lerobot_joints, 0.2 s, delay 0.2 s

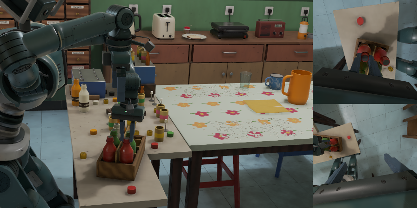R joints 10 118 16 114 -53 100 -151, 306 -371 429, 0 0 -100, 0 -100 0, 110. L joints 101 -3 -113 90 -74 61 -22, 374 -104 152, -5 -11 -99, -95 32 1, 23. Torso joints 404. Base. Camera 157 -1558 838, 20 91 -35, 98 -20 5
{"right_j1.pos": 10.2, "right_j2.pos": 118.1, "right_j3.pos": 15.8, "right_j4.pos": 114.4, "right_j5.pos": -53.2, "right_j6.pos": 100.3, "right_j7.pos": -150.7, "right_grip.pos": 100, "left_j1.pos": 101.4, "left_j2.pos": -2.9, "left_j3.pos": -113.0, "left_j4.pos": 89.9, "left_j5.pos": -74.4, "left_j6.pos": 61.0, "left_j7.pos": -22.1, "left_grip.pos": 21, "t1.pos": 404.4, "forward.pos": 0.0, "left.pos": 0.0, "turn_left.pos": 0.0}

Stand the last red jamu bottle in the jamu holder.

{"right_j1.pos": 10.2, "right_j2.pos": 118.1, "right_j3.pos": 15.8, "right_j4.pos": 114.4, "right_j5.pos": -53.2, "right_j6.pos": 100.3, "right_j7.pos": -150.8, "right_grip.pos": 100, "left_j1.pos": 101.3, "left_j2.pos": -2.9, "left_j3.pos": -113.0, "left_j4.pos": 89.9, "left_j5.pos": -74.5, "left_j6.pos": 60.9, "left_j7.pos": -22.1, "left_grip.pos": 32, "t1.pos": 404.2, "forward.pos": -0.1, "left.pos": 0.0, "turn_left.pos": 0.0}
